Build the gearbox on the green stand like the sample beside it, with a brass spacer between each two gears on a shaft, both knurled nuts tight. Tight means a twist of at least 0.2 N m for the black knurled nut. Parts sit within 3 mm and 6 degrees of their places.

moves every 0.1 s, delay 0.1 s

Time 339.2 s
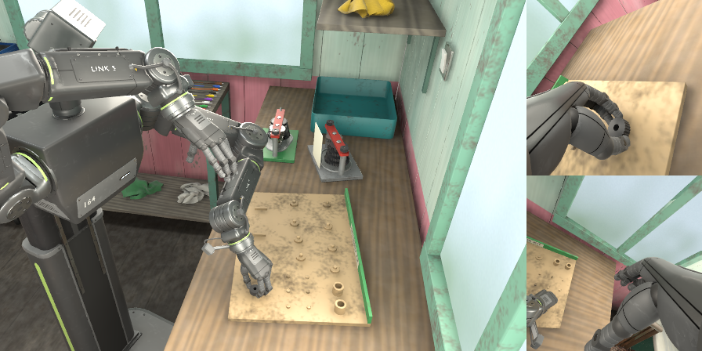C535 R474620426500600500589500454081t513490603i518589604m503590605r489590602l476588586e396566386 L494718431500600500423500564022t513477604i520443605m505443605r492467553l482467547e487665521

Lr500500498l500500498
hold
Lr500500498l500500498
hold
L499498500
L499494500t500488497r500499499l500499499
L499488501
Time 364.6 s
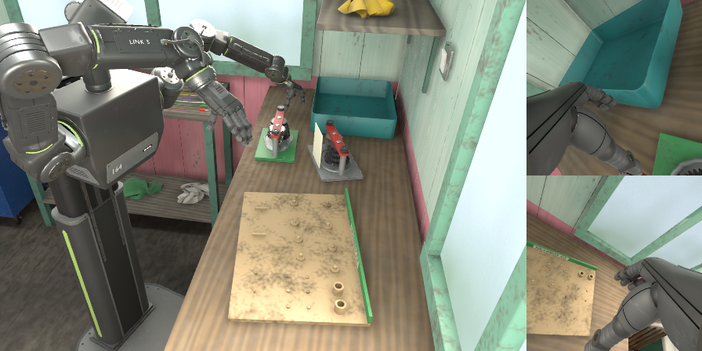C535 R480620458500600500588500453081t513490603i518589604m503590605r489590602l476588586e402566419 L530694644500600500424500434079t513506605i520415605m505414605r492466556l482467550e443618617

L480499502t499499500
L481499506
L482499502t495499500
L483499497t492498500
L487500495t491497501
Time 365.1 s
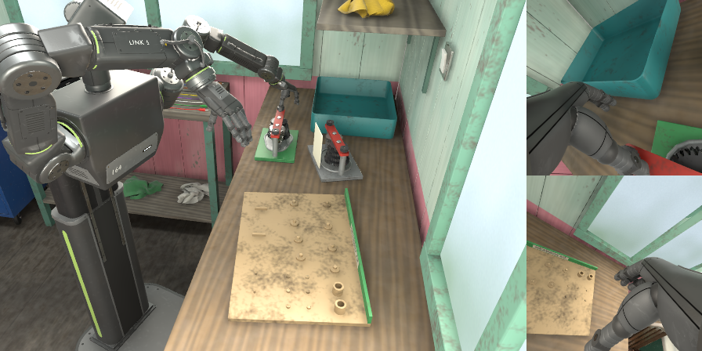C535 R480620457500600500588500453081t513490603i518589604m503590605r489590602l476588586e402566419 L523693643500600500425500434081t519509604i520415605m505414605r492466556l482467550e438615618

Lt494497501
Lt500499500
Lt502500500
hold
Lt502501500m500501500
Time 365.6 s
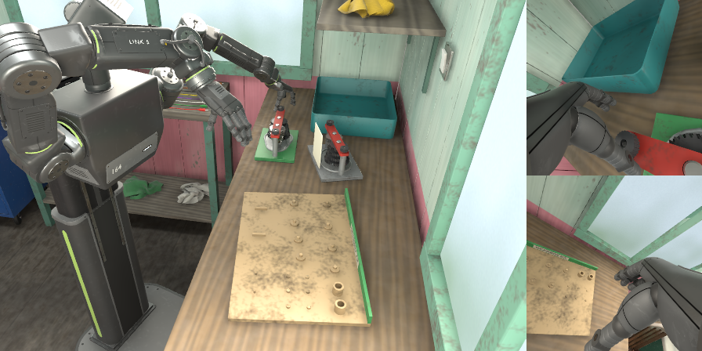C535 R480620458500600500588500453081t513490603i518589604m503590605r489590602l476588586e402567419 L520694642500600500425500434080t511507604i520415605m505414605r492466556l482467550e436614618

L497498499500496500500t501496500i500505500m500507500
L495498498500489500500t500490500i500511500m500512500e499504501
L494498496500483500500t500488500i500511500m500512500
L494498495500480500500t500489500i500510500m500512500
L494498494500478500500t500489500i500511500m500511500
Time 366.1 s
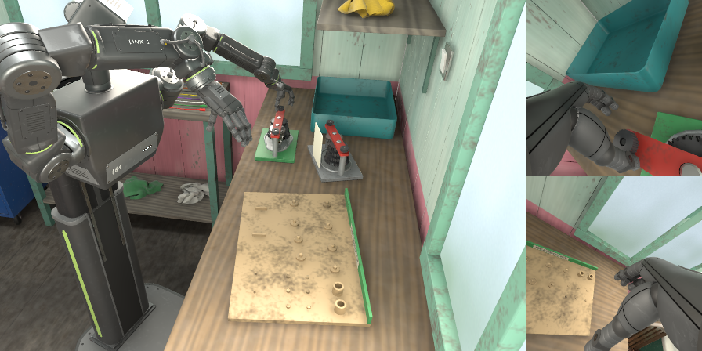C535 R480620458500600500588500453081t513490603i518589604m503590605r489590602l476588586e402567419 L519693641500600500431500428061t512498605i520425606m505425605r492466556l482467550e436614618

L493498494500478500500t500495500m500505500
L493498494500478500500t500502500i500504500m500504500
L493498495500478500500t500498500i500502500
L494498496500482500500t501493499i499503499m500504499r500500499l500500499
Lt500498500i500501500m500501500r499500500l500500501
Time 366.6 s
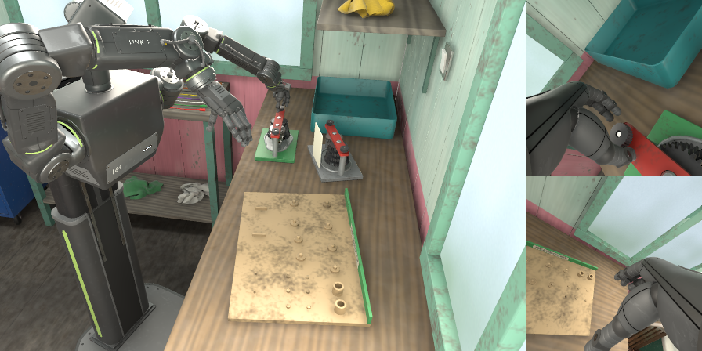C535 R480620458500600500588500453081t513490603i518589604m503590605r489590602l476588586e402567419 L517693639500600500456500410044t512492605i520435606m505435605r492466556l482467550e438615618

Lt500499500l500500501
Lt500499500
Lm500499500
Lt500498500
Lt500497500i500505500m500503500r501500500
L498500500501499500500t500492500i500510499m500509500
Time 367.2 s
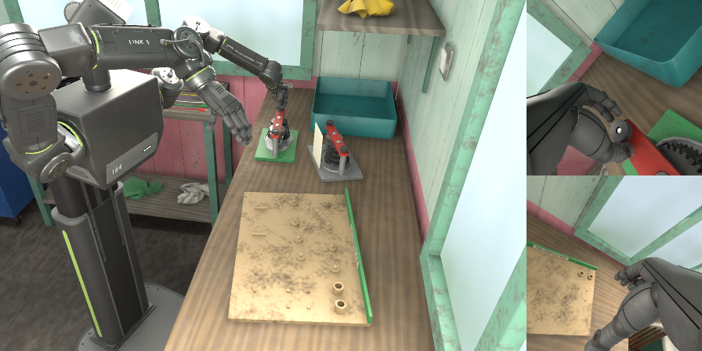C535 R480620458500600500588500453081t513490603i518589604m503590605r489590602l476588586e402567419 L516693639500600500465500406038t513486604i520436606m505436605r491466556l482467551e439616618

Lt500488500i500512499m500512500
Lt500489500i500506500m500508500
L498499500500500500500t500502500m500505500
Lt500490497i499504499m500504498l500500499
Lt502474490i498513495m499512494r500500498l500500498
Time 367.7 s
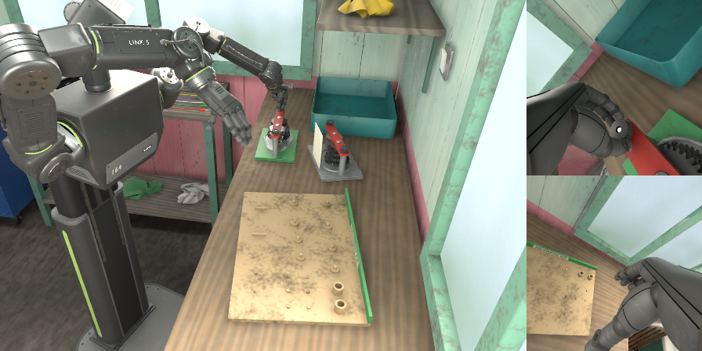C535 R480620457500600500588500453081t513490603i518589604m503590605r489590602l476588586e402567419 L516693639500600500465500406023t513481605i521445606m505445606r492466556l482467551e439616618

Lt504460481i497519492m499518490l501500498
L498499500500503500500t504459479i497519491m499518490r500500497l501500498
L498499500500516500500i496520491m499519490l501500498
L499499500500530500500r499500498
L498499500500541500500i497520492r499500498l500500498
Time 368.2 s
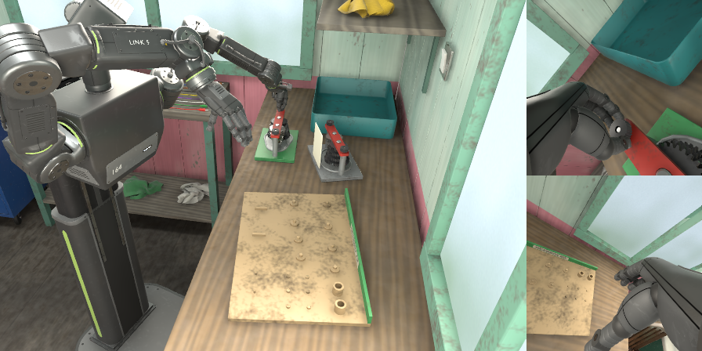C535 R480620457500600500588500453081t513490603i518589604m503590605r489590602l476588586e402567419 L517693638500600500457500410019t513478604i518446605m502447604r492466552l483467547e438615618

L497498501500544500500t504462480i500522491m504516492r500500498l500500498
L498498501500541499500
L499499500500535499500t501464482i495521491m504513493r500500498l500500498
L499499499500530499500t501466484i493519492m503513494r500500498
L499499499500528499500t501468486i492517493m502512494r500500498l500499498e496499500
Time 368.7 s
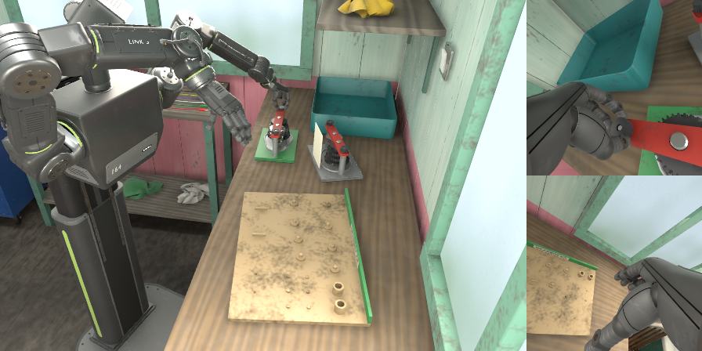C535 R480620458500600500588500453081t513490603i518589604m503590605r489590602l476588586e402567419 L516693639500600500417499445017t512477604i526448605m503448604r492466550l482467545e432611618

L499498500500527499500t504474490i492514495m501512495r500499498
L499498500501525499500t504480494i495513496m501510496
L499498501501518500500t504479493i496514495l500499499
L499499500t503478493m501510496r500499499
L499499499500504500500t502477492i496515494
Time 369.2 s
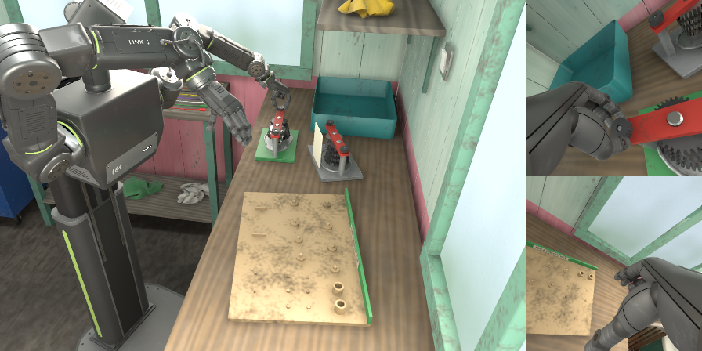C535 R480620458500600500588500453081t513490603i518589604m503590605r489590602l476588586e402567419 L516693639500600500403500475019t513478604i522446606m504447605r492465547l482466543e430613618

Lt502472489i495518493m501512495r499499500
Lt502470487i495519492m501513494
Lt503466484i496521491m500515493
L498499499500504500500t503465484
L498499499500511500500
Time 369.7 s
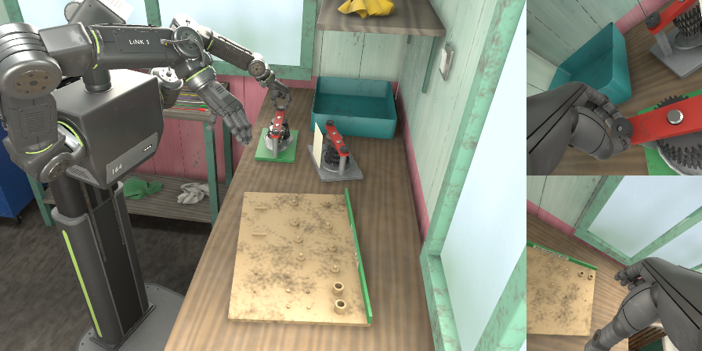C535 R480620458500600500588500453081t513490603i518589604m503590605r489590602l476588586e402567419 L516693639500600500403500476020t513478604i519445605m505447605r491464547l482465543e429614619

L498499500500517500500
L498499500500520500500
L498499500500521500500t502467485m501514493
L498499499500522500500t502468486i498520492
L498499499500522500500
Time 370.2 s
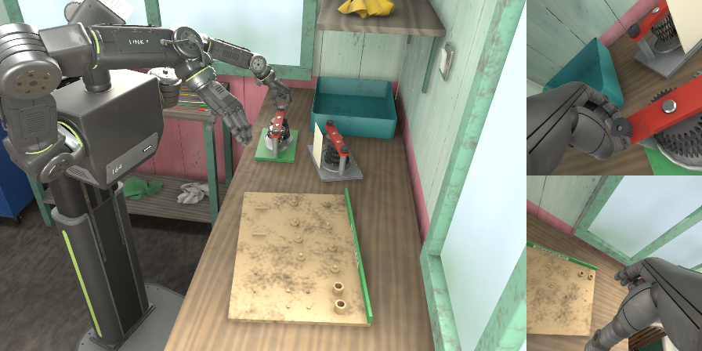C535 R480620458500600500588500453081t513490603i518589604m503590605r489590602l476588586e402567419 L516693639500600500400500497019t514478604i519445606m504447605r491464547l482465543e426623620

L498499498500522500500t501469487m499513494
L497499498500522500500
L497499498500522500500t501471488
L498499499500518500500
Lt501472489
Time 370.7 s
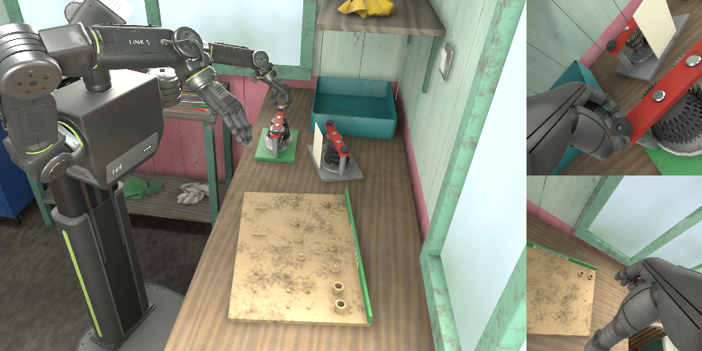C535 R480620458500600500588500453081t513490603i518589604m503590605r489590602l476588586e401567419 L517693639501600500404501529019t513478604i522445605m504447605r491464547l482465543e427631621

hold
L497498498500502501500m500512495
hold
Lt505473490
hold
L497499498500502500500
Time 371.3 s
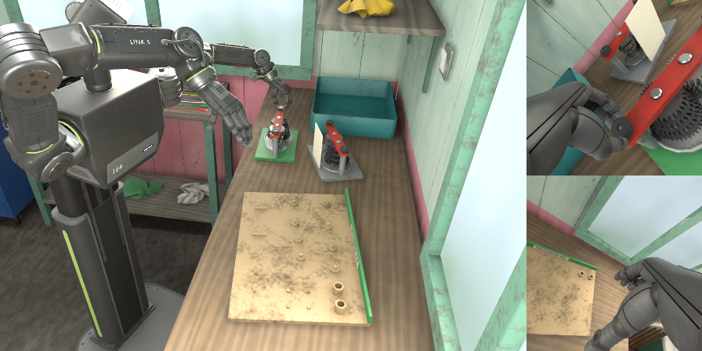C535 R480620458500600500588500453081t513490603i518589604m503590605r489590602l476588586e401567419 L517693639501600500407501536018t510477604i522445606m504448605r491464547l482465543e429633621

L496499498500508500500t506474490m501511495
L496499498500514501500
L496499498500519501500t506475490
L495499497501521501500m500510495
L495498497501522501500t503475490
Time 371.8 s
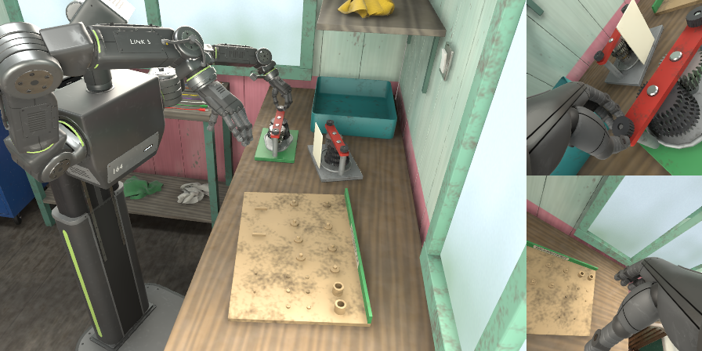C535 R481620458500600500588500453081t513490603i518589604m503590605r489590602l476588586e401567418 L517693639501600500413501549018t513477604i522444606m505448605r491464547l482465543e431635621

L495498496500522501500t502474490
L495498496500522501500t502473489i495522491m500510495
L494498497500521500500i495523491
L494498497500515500500t501472489i497523491m501510495
L494498497500509501500t501471487m501511494
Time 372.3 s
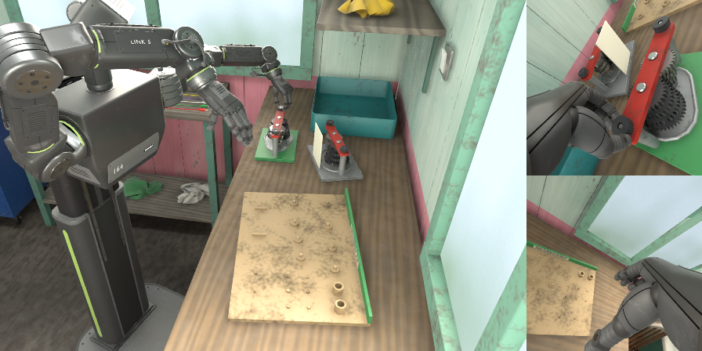C535 R481620458500600500588500453081t513490603i518589604m503590605r489590602l476588586e401567418 L517693639501600500430501572018t515477604i515443606m503449604r491464547l482465543e439637619

Lt500469486i501525490m501512494
Lt499469486m501511494
Lt498470487m501511495
L497497498500500500500t501467485i503521493m501513493
hold
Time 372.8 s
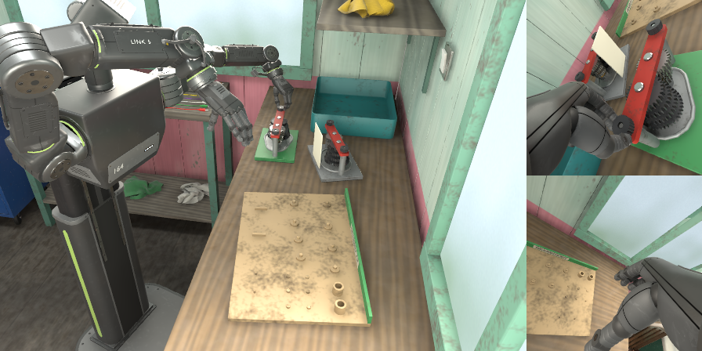C535 R481620458500600500588500453081t513490603i518589604m503590605r489590602l476588586e401567418 L517693639501600500434501575017t516476604i513443605m504449605r491464547l482465543e441637619

hold
hold
hold
L497498498500500500500
hold
hold
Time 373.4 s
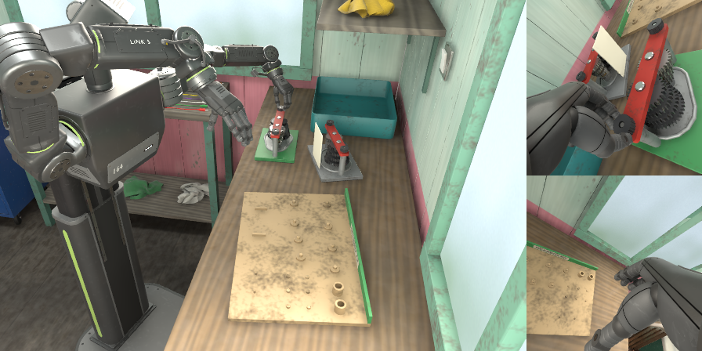C535 R480620458500600500588500453081t513490603i518589604m503590605r489590602l476588586e401567418 L518693640502600500433502575018t517476604i518443606m506449605r491464547l482465543e442637619

Lt501468484i499522491
Lt500478491i500515495m499509495
L494498496501501502500t500495499i500504499m500502499
L493498495t500501500i500499500m500499500
Lt500501500i500499500m501498500
L493499496500495502500t500501500i500498500m501497500
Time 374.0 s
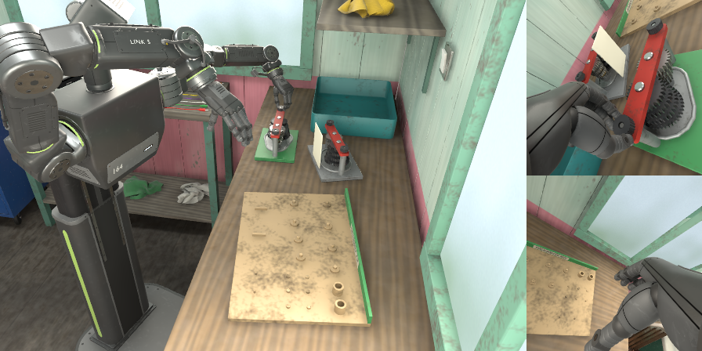C535 R481620458500600500588500453081t513490603i518589604m503590605r489590602l476588586e401567418 L517693639501600500434501575021t517478605i518441606m505449605r491464547l482465543e442637619

L494499497500477501500t500501500i500498500m501497500
L494499497500459501500t499506500i500494500m501491500r500500501l500500501
L494498497500445500500t497509500i501494500m501486501r500501504l500501504
L496498499500440500500t497506500i502497499m501488500r500501503
L499498500500439499500t497502500r500501505
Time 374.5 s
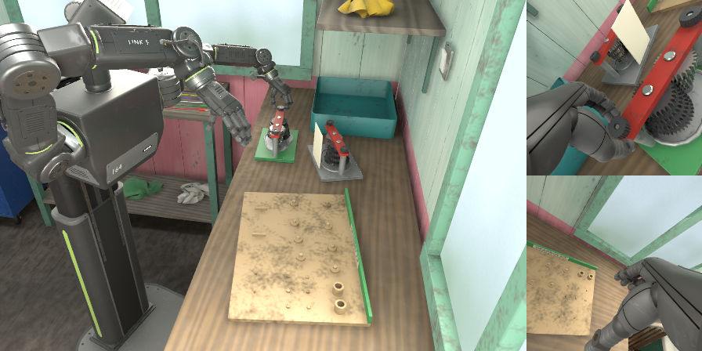C535 R480620457500600500588500453081t513490603i518589604m503590605r489590602l476588586e401567418 L515693639499600501408499540037t515485605i518435606m506436605r491465550l481466545e431635620

L501498500500444498500m499500500r500501504l501502503
L501498497500461497500m499503500r500501504l501501503
L501498496499479497500r500500502
Li500501500r500500501
Ll500500501
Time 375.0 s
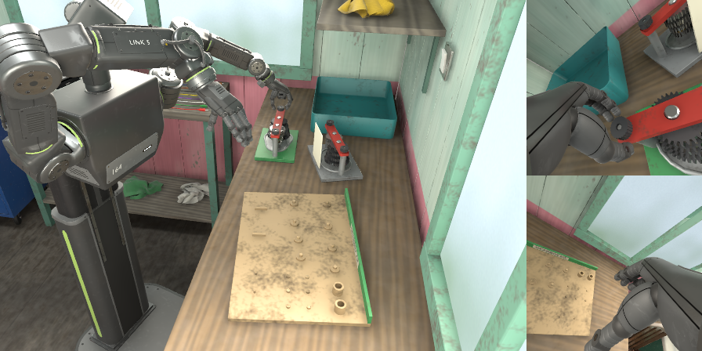C535 R480620457500600500588500453081t513490603i518589604m503590605r489590602l476588586e402567419 L516693639500600501402500482038t513486605i520435605m505435605r491466555l482468549e427617619

hold
hold
L499499498t500494500i500505500m500505500
L500499498t500489500i500510500m500511500
Lt500488500i500511500m500512500
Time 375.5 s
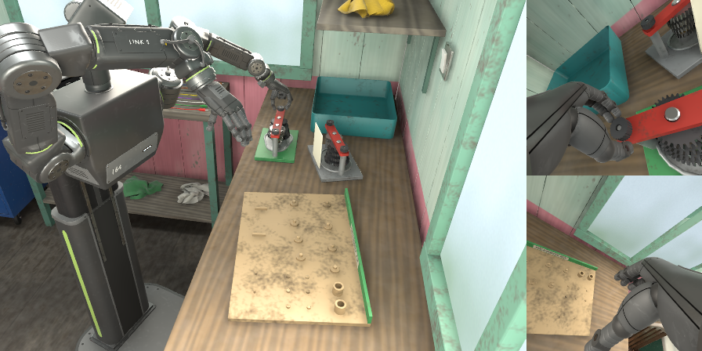C535 R480620458500600500588500453081t513490603i518589604m503590605r489590602l476588586e402567419 L516693639500600500402500481035t513485605i520437605m505436605r491466555l482468550e428616619

Lt500496499i500501500m500501500
Lt502482494i499507498m500505497r500500499l501499499
Lt504468485i498514494m499512493r500500497l501500498
Lt505462480i498519493m499517492l501500498
L500498499500501500500m500516493l501500498
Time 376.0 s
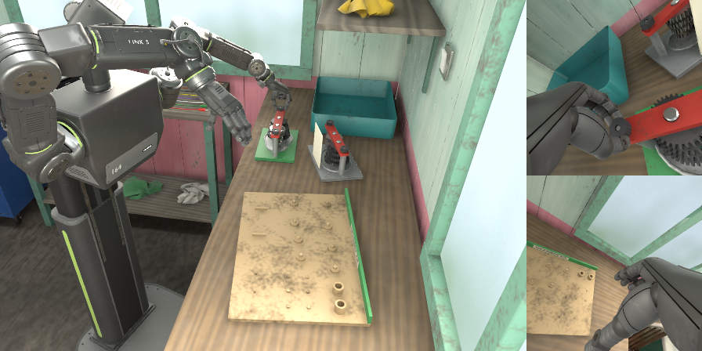C535 R480620458500600500588500453081t513490603i518589604m503590605r489590602l476588586e402567419 L516693638500600500402500481020t513476604i520444605m504444604r491466553l482467548e428616619

L500498500500508500500t505463480i497520492m500518492r500500498l501500498
L500498499500516500500r500500498
L500498499500522500500r500500498l500500498
L500498499500525500500r500500498l500500498
L500498499500526500500
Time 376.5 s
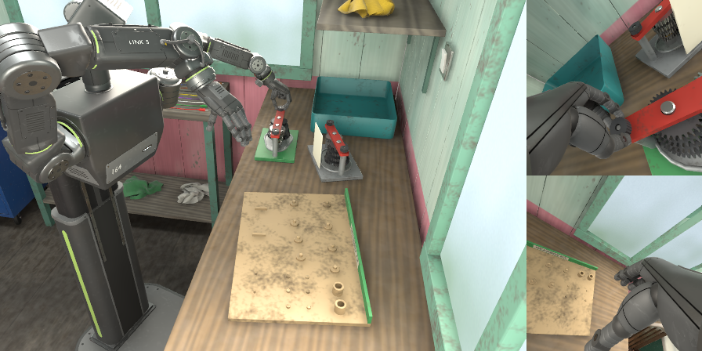C535 R480620458500600500588500453081t513490603i518589604m503590605r489590602l476588586e402567419 L516693639500600500400500497018t516476604i522444605m503446604r492466551l482467546e426622620

L500498498500525500500t501463480i496520492m501516492r500499498l500499498
L500498498500519499500
L499498497t497463480i496521492m502514493
hold
L499498497t494464480r500499499l500499500
